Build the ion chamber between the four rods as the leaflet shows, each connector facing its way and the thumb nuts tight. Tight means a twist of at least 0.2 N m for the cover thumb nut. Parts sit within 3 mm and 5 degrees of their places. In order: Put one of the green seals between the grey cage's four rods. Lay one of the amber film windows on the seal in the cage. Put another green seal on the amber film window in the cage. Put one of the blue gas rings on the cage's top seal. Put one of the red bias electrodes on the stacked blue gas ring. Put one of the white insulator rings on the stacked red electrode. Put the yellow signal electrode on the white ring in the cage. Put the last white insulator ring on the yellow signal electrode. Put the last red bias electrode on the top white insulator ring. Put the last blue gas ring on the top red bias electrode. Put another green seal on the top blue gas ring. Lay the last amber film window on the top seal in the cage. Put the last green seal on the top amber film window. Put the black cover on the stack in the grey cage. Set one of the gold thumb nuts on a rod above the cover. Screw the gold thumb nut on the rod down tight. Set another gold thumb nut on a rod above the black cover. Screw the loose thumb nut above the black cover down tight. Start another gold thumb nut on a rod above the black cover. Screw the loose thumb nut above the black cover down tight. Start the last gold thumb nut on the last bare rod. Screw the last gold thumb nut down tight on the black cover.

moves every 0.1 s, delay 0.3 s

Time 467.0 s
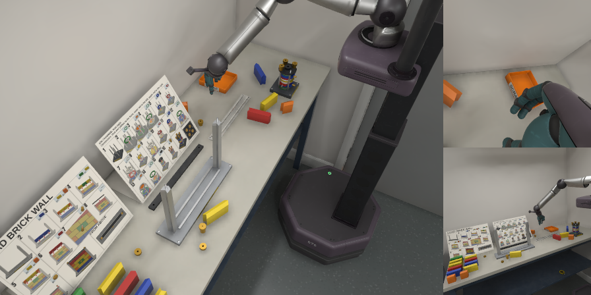C550 R485778566501600500478500597036t514521625i524572625m506572625r490540566l479539560e554669571

R488542478499460501500
R493538486499466501500
R497531493499474501500
R500521498499483501500
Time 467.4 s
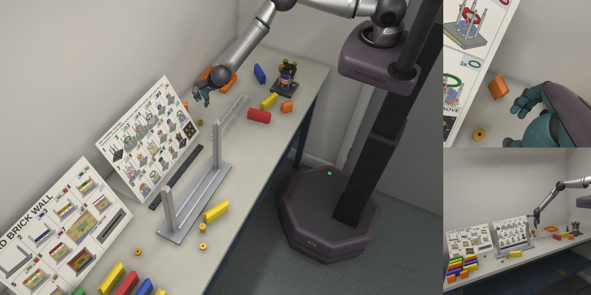C550 R477787554501600501435500576036t514521625i524572625m506572625r490540566l479539560e552674567

R501511500
hold
R501500501500499500500
hold
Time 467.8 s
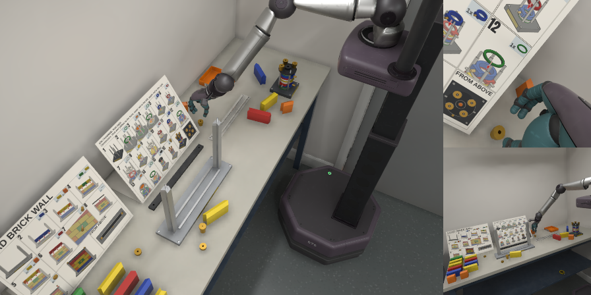C550 R474798550500600500414500551036t514521625i524572625m506572625r490540566l479539560e553681567

hold
hold
R502508500
R503516501
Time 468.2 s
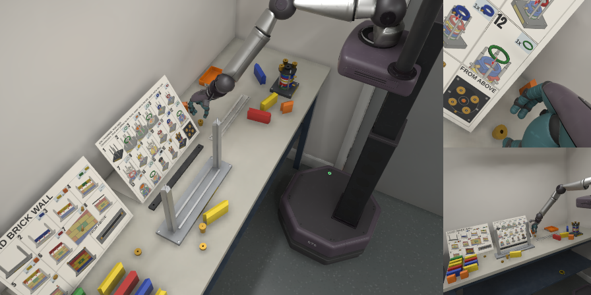C550 R474799550500600500412500548036t514521625i524572625m506572625r490540566l479539560e553682567

R503524500
R503526501
R502524500500500501500
R502520501
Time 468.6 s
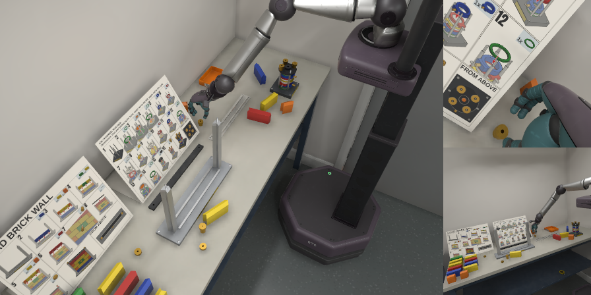C550 R474801550500600500412500548036t514521625i524572625m506572625r490540566l479539560e553683567

R502513501
hold
hold
Rt501507500i500496500m500495500
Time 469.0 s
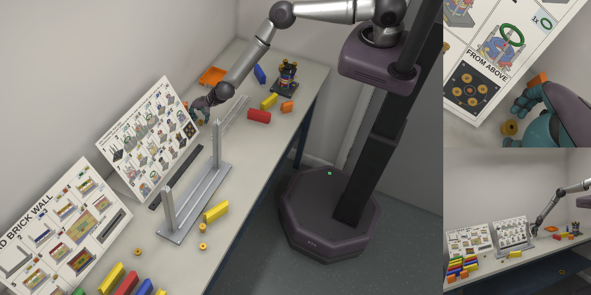C550 R475809550500600500412500548036t514521625i524572625m506572625r490540566l479539560e554690564

hold
Rt500507500i500496500m500495500
Rt500506500i500496500m500495500
Rt500505499i500496500m500495500
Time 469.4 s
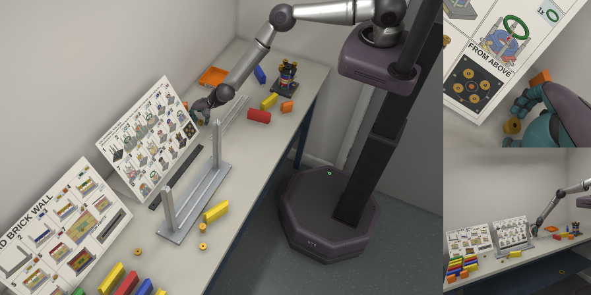C550 R475810550500600500413500548034t515523625i524571625m506571625r490540566l479539560e554692564

Rt500506499i500496500m500495500
Rt500501500i501500500m500499500
Rt501509498i499497499m500496498r500500499l500500499
Rt502517495i499493498m500493497r500500497l500500497
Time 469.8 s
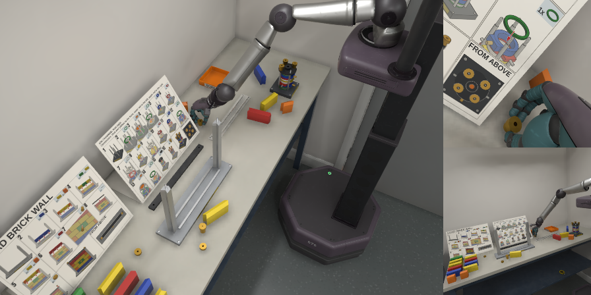C550 R475810550500600500413500548020t515530625i524566625m506565626r490540566l479539560e554692564

Rt502523492i498490497m499490496
Rt502521492m499490496r500500497l501500497
Ri498488496m499489495r500500497
Rl501501498
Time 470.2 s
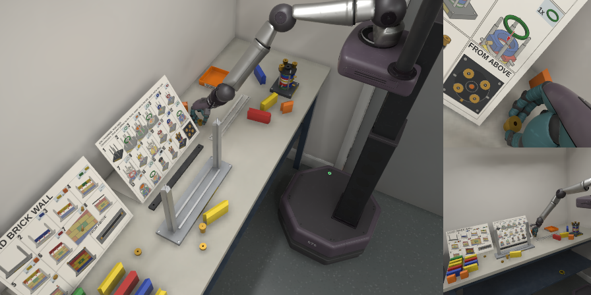C550 R475810550500600500413500548017t515533624i524565625m507563625r490540564l479539558e554692564

Rr500500497l500500498
hold
Rm500490496r500501497l500500498
hold
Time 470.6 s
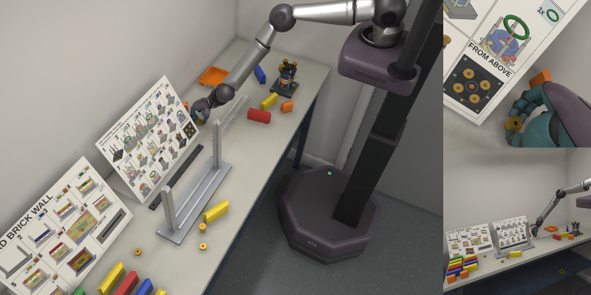C550 R475810550500600500413500548016t515533624i524565625m505563625r490540561l479540555e554692564

hold
Rt501520493r500501498l500501498
hold
R502498501
Rr499502499l500501499
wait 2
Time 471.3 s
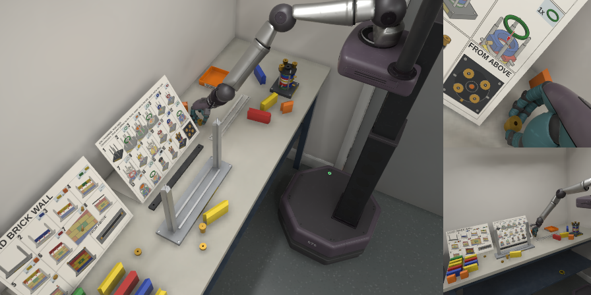C550 R475810550500600500413500548016t515533624i524565625m505563625r490542556l478541551e554692564

hold
R502487500
R504476501500501500500
R513465507500504500500
R526461514500508500500
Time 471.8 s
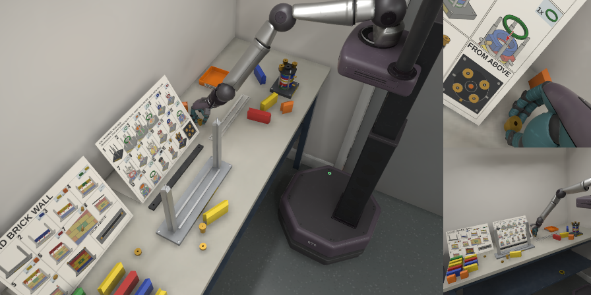C550 R475810550500600500413500548016t515533624i523565625m505563625r490543555l478542550e554692564

R540465522500511500500e505456531
R552470527500513500500
R559476530500514500500
R562478532500514500500
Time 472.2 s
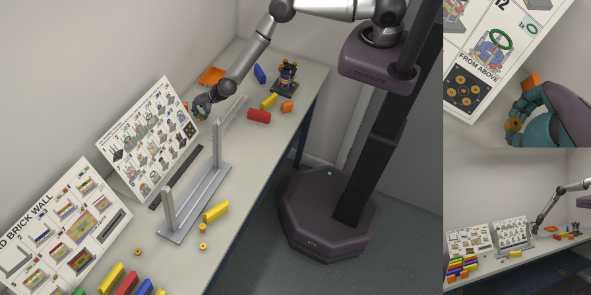C550 R478802552500600500414499551016t515533624i523565625m505563625r490543555l478542550e553683568

R563479533500514500500
R563480533500514499500e518472534
R564480533499514499500
R564480533499514499500
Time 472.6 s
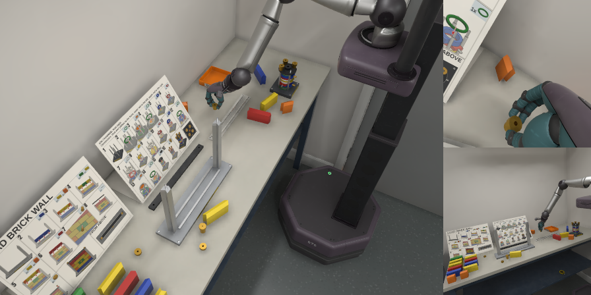C550 R494794560499600500422499563016t515533624i523565625m505563625r490543555l478542550e556670578

R564480533500514500500
R563480532500515500500
R563480532500515500500e525478528
R563480532500515499500e527479528
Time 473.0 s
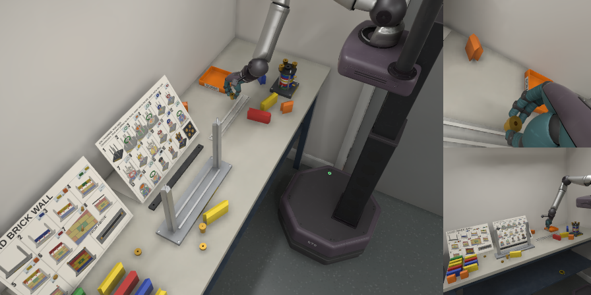C550 R513788570499600500432500574016t515533624i523565625m505563625r490543555l478542550e562661589

R563480533500514499500
R563480533500514499500
R563480533500514500500
R562480532500514500500
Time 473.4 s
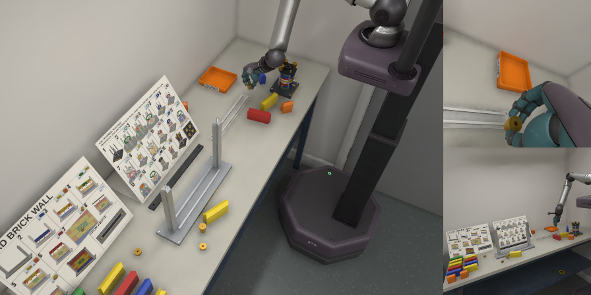C550 R532782579499600500445500583016t515533624i523565625m505562625r490543555l478542550e570654597

R562480532500514500500e536479524
R562481532500514500500e538481523
R559483530500514500500e538482522
R554488527500513499500e535486519
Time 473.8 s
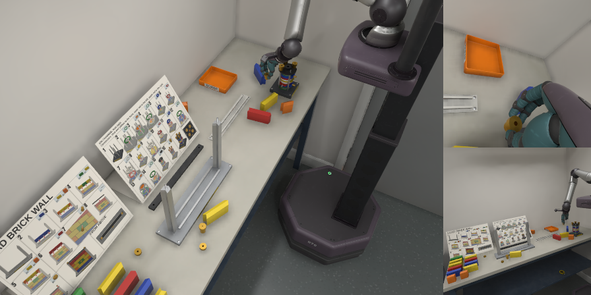C550 R551776589499600500458500591016t515533624i523565625m505562625r490543555l478542550e580647605

R543497521500510499500e526496516
R532505516500508500500t500520493e517505513
R520507510500505500500e508507508
Re503505504
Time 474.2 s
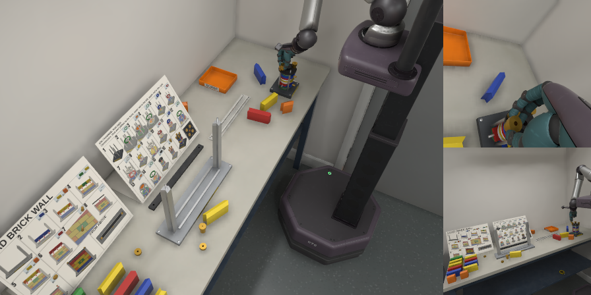C550 R570770599499600500472500596016t515533624i523565625m505562625r490543555l478542550e591641612

hold
hold
hold
hold
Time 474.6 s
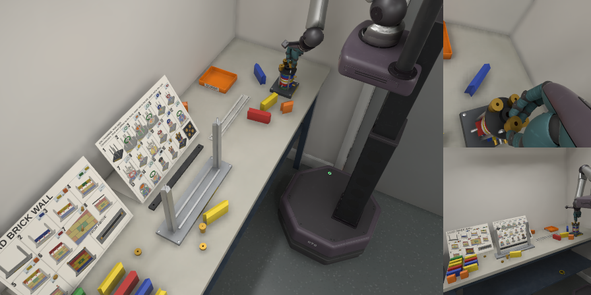C550 R578772603499600500478500598016t514533624i523564625m505563625r490543555l478542550e596642615

hold
hold
R500500499
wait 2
Rt503520493e493497494
Re483492485
R501499499e473488475
Re466486467
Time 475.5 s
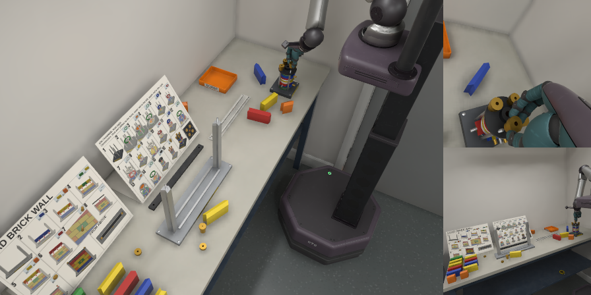C550 R578772603500600500479500598016t514533624i523564625m505563625r490543555l478542550e595643615

Re464486463
Re464488460
Re469491463
hold
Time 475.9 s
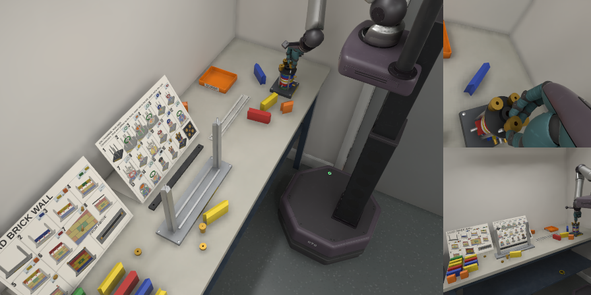C550 R578772603499600500479500598016t514533624i523564625m505563625r490543555l478542550e589640609

hold
hold
hold
hold
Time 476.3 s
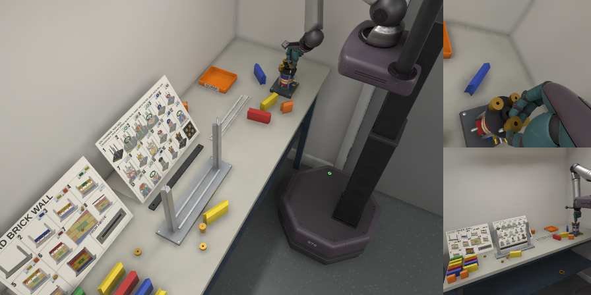C550 R578772602499600500479500598016t514533624i523564625m505563625r490543555l478542550e579637599

hold
R501502499501500500500
R501506499
R501508498
R501509498501500500500
R501507499
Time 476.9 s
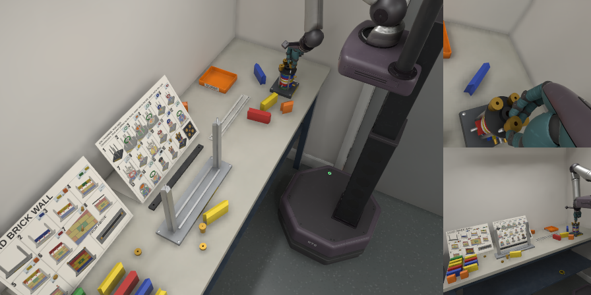C550 R578772603500600500479500598016t514533624i523564625m505563625r490543555l478542550e578636598

R501506499
R501505500
R501505500
R501504500
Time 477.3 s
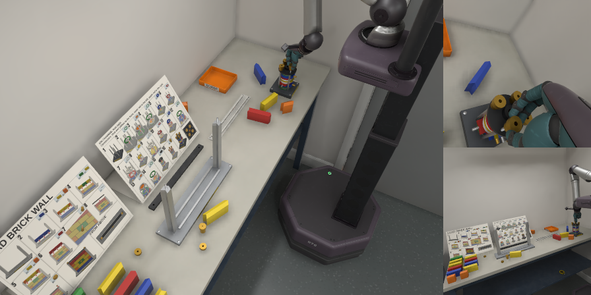C550 R578775602500600501479499598016t514533624i523564625m505563625r490543555l478542550e576640598

hold
hold
hold
hold
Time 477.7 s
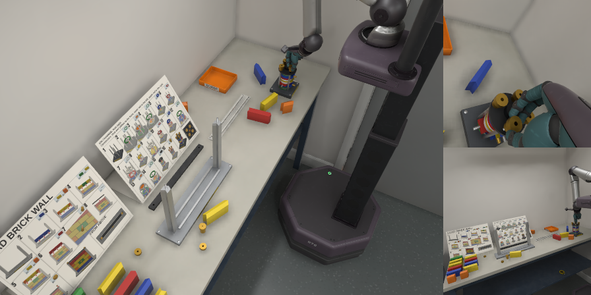C550 R578777602500600501479499598016t514533624i523564625m505563625r490543555l478542550e575642598

R501500500500494501500
R502500501500485501500
R502501501500469500500
R502500501500455500500
R502500501500445500500
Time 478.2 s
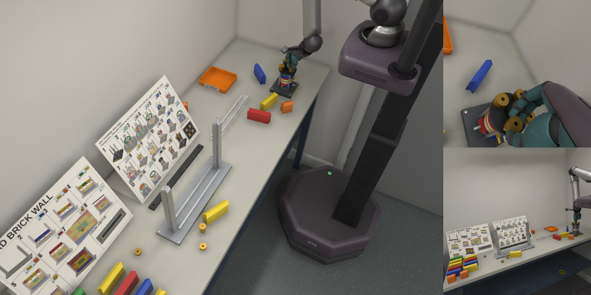C550 R578777602500600501478499597016t514533624i523564625m505563625r490543555l478542550e575642598

R502500501500439501500i498488496m501491497
R502500501500437501500
R502500501500436501500
R502500500500437501500
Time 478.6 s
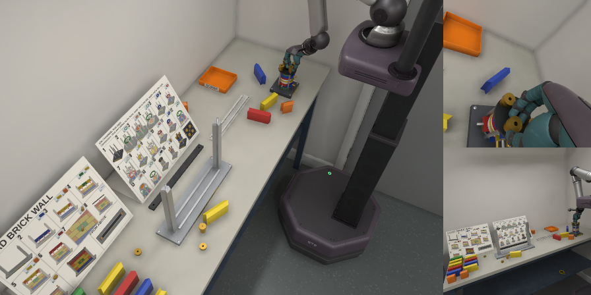C550 R578777602500600501442499581016t515533624i523564625m505562625r490543555l478542550e578643602

R502500501500437501500e513495508
R502500501500436500500
R502500501500434500500
R501500501500432500500
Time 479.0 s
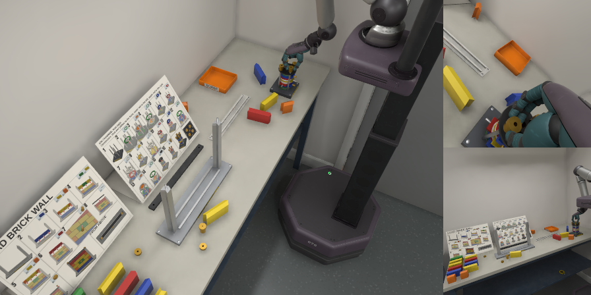C550 R578778603499600500404499528016t514532624i523563625m507562625r490543555l478542550e585642608

R501500501500431500500e473510481
R501500501500430499500
R501500500500430499500
R501500500500430499500
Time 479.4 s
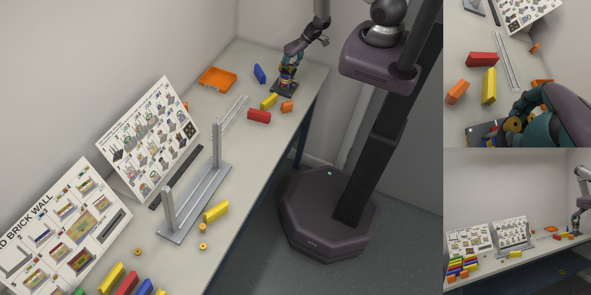C550 R578778603498600499408498460016t514532624i523563625m507562625r490543555l478542550e585642607

R501500501500433499500
R500499501500444499500
R500499501500458499500t504522492
R500499500500474500500
